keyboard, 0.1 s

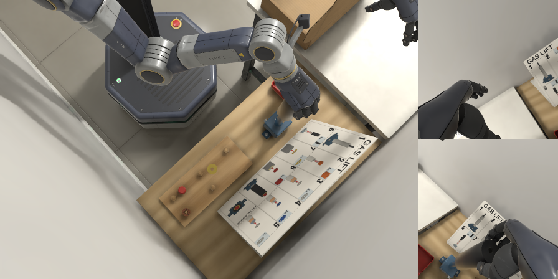R 215 1027 286, 0 100 0, 78 0 -62, 40, tips 15 21 124, 22 75 125, 4 76 125, -13 68 122, -27 71 109. L 420 946 439, 0 100 0, -73 0 68, 96, tips 15 12 123, 21 -106 124, 4 -106 125, -13 -107 122, -28 -104 102. Camera 1351, 0 98 17, 100 0 0

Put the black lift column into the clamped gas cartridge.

R> f20 x15
